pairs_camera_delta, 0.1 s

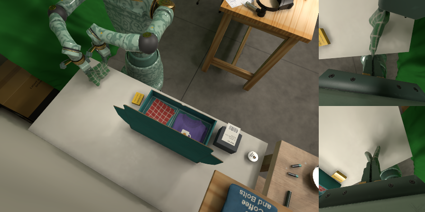R -418 -199 1065, 1 35 94, -69 -68 26, 2. L -330 -278 1099, -7 42 91, -69 -67 26, 3. Base. Camera 1864, 2 -39 -92

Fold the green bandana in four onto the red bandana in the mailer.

R: position x=-4 y=-12 z=-4 rotation rx=-0.1 ry=+2.5 rz=+5.9 grip=-1 | L: position x=+7 y=+0 z=-8 rotation rx=-0.2 ry=+2.5 rz=+5.5 grip=-1
